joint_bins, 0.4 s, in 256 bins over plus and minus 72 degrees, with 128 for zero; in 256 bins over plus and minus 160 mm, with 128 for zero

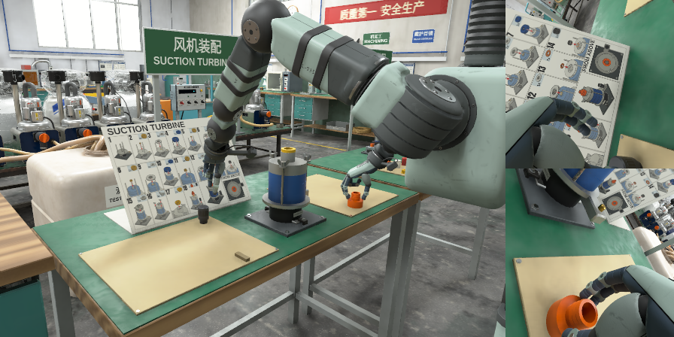R joints 123 62 24 127 16 22 -75, 419 -238 35, 0 0 -100, 88 48 0, 35, tips 13 16 105, 20 63 106, 5 63 105, -8 34 55. L joints 124 13 12 89 -1 -2 -43, 615 176 103, 7 11 -99, -85 53 0, 49, tips 13 -8 104, 20 -70 105, 5 -70 105, -8 -34 55. Torso joints 745. Base. Camera -164 769 416, 70 -67 -26, -69 -73 1

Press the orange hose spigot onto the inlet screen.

128 128 128 128 128 128 128 110 128 128 128 128 128 128 128 128 128 128 128 128 122 129 127 121 127 128 129 155 128 128 128 128 128 128 128 128 128 128 128 128 128 128 128 128
